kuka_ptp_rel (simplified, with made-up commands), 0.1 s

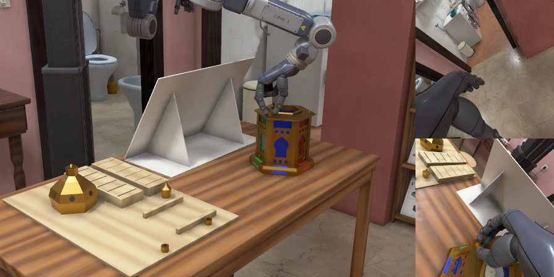R joints 27 67 -90 24 92 -103 -161, 489 -310 178, 0 -1 -100, -94 35 0, 8, tips 15 35 124, 24 59 126, 7 58 125, -10 40 64, -21 39 58. L joints 79 20 -11 119 9 -102 -3, 244 549 355, 0 0 -100, -50 -86 0, 96, tips 15 12 123, 21 -106 124, 4 -106 125, -13 -107 122, -28 -104 102. Torso joints 792. Base. Camera 283 -1621 553, 3 94 -33, 100 -3 1

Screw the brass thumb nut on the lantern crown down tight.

R: PTP_REL {A1 1.73, A2 -0.46, A3 1.67, A4 0.74, A5 0.91, A6 0.73, A7 4.72}
R: GRIP(0.0)
R: SET_thumb({thumb_x -0.1, thumb_y -1.4, thumb_z 1.4})
R: SET_index({index_x 0.4, index_y -1.1, index_z 0.6})
R: SET_ring({ring_x 0.0, ring_y 0.0, ring_z -1.3})
R: SET_little({little_x 0.0, little_y 1.0, little_z -1.7})
L: PTP_REL {A1 0.03, A2 -0.02, A3 0.02, A4 0.07, A5 0.02, A6 -0.04, A7 -0.02}
